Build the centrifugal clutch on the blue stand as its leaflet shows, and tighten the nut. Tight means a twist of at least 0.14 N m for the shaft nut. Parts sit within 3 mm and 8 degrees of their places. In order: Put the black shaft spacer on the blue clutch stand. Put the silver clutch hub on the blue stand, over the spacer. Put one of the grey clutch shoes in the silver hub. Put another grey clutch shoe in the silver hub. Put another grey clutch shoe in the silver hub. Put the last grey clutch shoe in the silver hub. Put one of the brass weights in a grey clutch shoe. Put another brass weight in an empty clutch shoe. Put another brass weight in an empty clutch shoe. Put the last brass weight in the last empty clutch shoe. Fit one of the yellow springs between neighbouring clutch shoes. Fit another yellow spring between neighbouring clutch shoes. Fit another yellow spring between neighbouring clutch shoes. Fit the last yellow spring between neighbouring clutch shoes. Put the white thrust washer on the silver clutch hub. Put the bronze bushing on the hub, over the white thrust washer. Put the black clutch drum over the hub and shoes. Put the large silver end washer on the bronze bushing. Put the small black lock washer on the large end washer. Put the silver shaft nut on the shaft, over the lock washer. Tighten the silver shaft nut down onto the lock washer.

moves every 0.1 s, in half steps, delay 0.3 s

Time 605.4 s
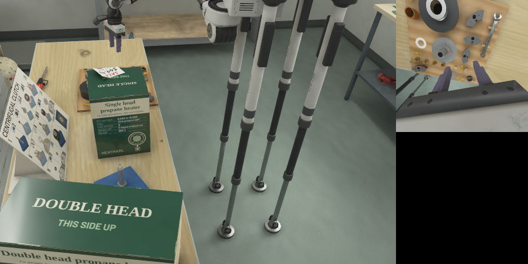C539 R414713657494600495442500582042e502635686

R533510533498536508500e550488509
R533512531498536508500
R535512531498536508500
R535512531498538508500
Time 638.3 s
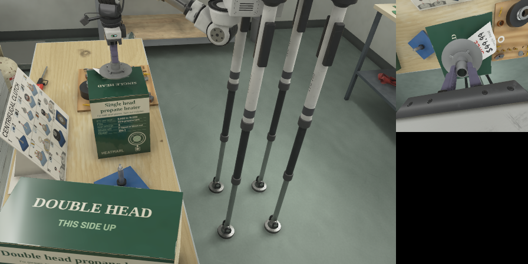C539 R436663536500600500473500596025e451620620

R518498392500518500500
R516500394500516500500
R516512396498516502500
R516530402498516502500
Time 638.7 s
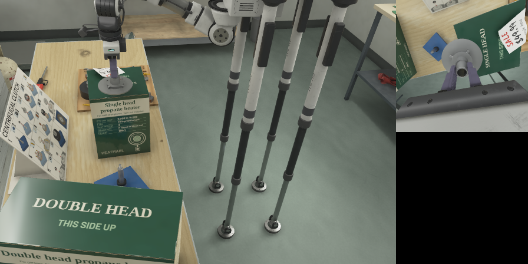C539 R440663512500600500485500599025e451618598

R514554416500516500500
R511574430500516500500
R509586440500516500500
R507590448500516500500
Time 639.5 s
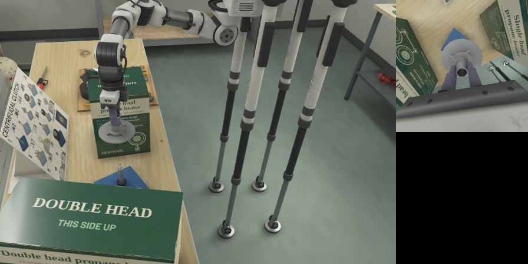C539 R445687477500600500510500599025e454631566

R498568498500510500500
R498552500
R500532502
R500518502
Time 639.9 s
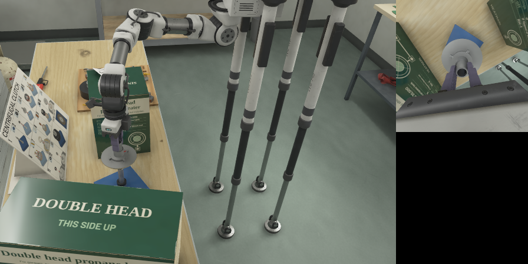C539 R446707473499600499520501598025e453641562

hold
R500498500
hold
hold
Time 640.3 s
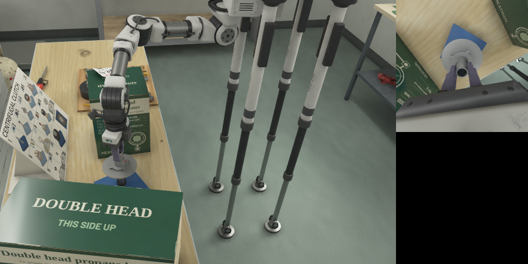C539 R446715473499600499521501598025e453643562

hold
R500496502
R502500504
R502504502500500498500
R502506500
R500508500
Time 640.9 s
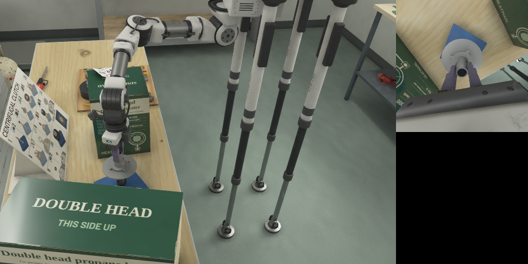C539 R445715473499600499521501598025e453643562

R500508500
R500506500
R500506500
R500506500
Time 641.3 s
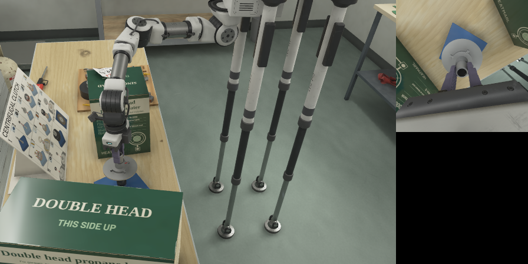C539 R446717473501600499521501598025e453645562

R500508500
R500508500
R500508500
R500506502
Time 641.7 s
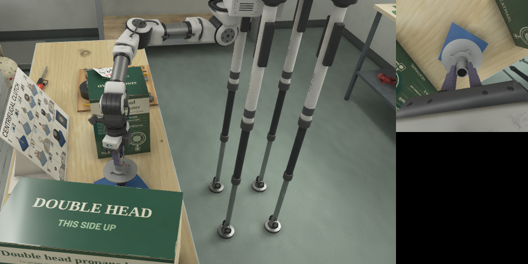C539 R446720473501600499521501598025e453646561

R500508502
R500508500
R500508500
R500506500
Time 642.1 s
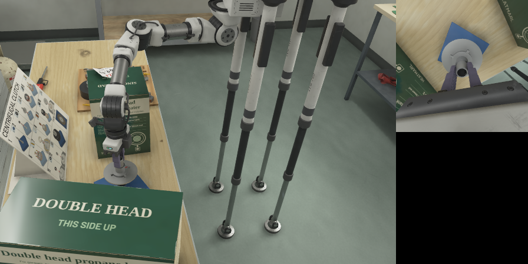C539 R446722473501600499521501598025e453648561

R500506500
R500506500
R500508500
R500508500
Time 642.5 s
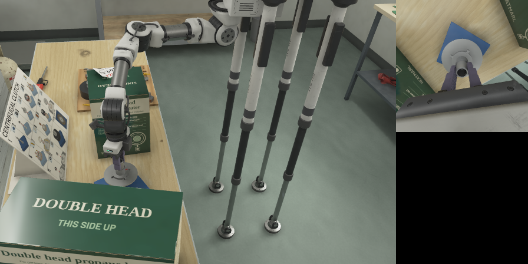C539 R446725473501600499521501598025e453649561

R500508500
R500506500
R500506500
R500508500
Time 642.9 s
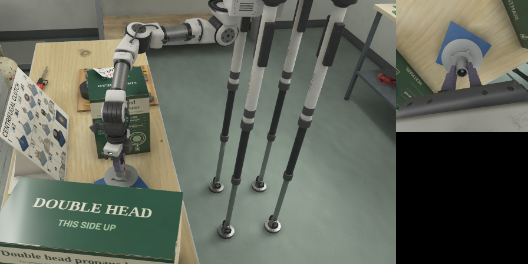C539 R446727473501600499521501598025e453650561

R500508500
R500508500
R500506500
R500508500
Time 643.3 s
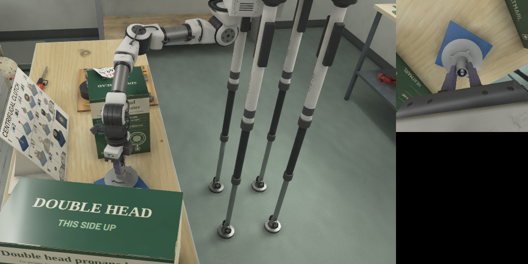C539 R446730473501600499521501598025e453652560

R500508500
R500504500
R500502500
hold
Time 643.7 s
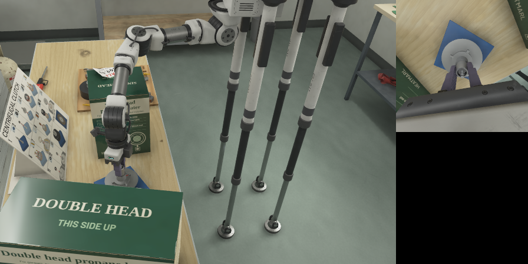C539 R446732473501600499521501598025e453653560

hold
R500496500
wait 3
R500500500500500500510
R500500500500500500506
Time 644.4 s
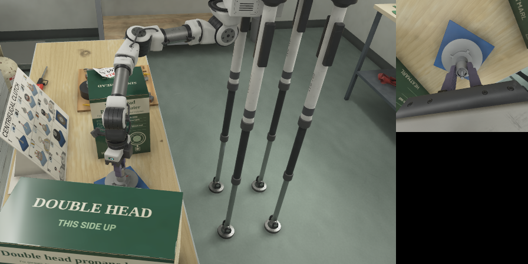C539 R446733473500600499521501598025e453653560

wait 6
R500492500
R500480500
R500456500
R500432502
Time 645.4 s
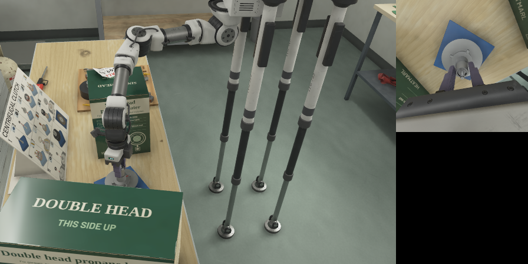C539 R446732473500600499521501598031e453653560

R500408504500496500500
R500394506500492500515
R500390518500490500500
R499394534500490500500
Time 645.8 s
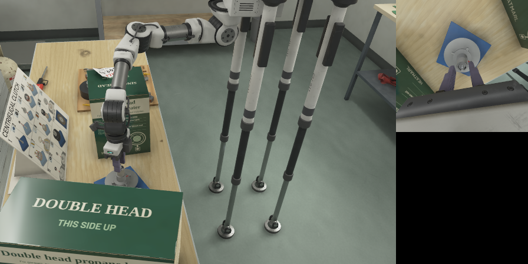C539 R446721473500600499521501598031e452645562

R499398546500490500500
R501400554500490500500
R501404562500490498500
R499412570502490498500
